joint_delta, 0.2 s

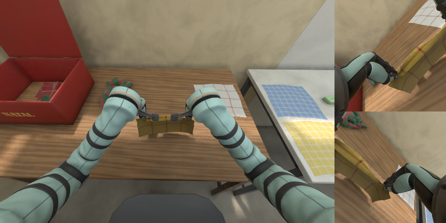R joints 38 16 -30 125 69 -149 107, 440 -83 943, -1 1 -100, 100 -2 -1, 0, tips 13 33 105, 19 41 105, 3 38 104. L joints 36 16 -27 125 68 -147 102, 442 95 942, -2 0 -100, -100 1 2, 0, tips 14 -31 104, 18 -39 105, 3 -36 105. Torso joints 256. Base. Head 0 46. Camera 131 0 1375, 61 0 -79, 0 -100 0

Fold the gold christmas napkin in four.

R453470489558522405554500t504528486i497482490m502492495 L456476489558516420545500t502475489i497518490m502507495 T501 E500500
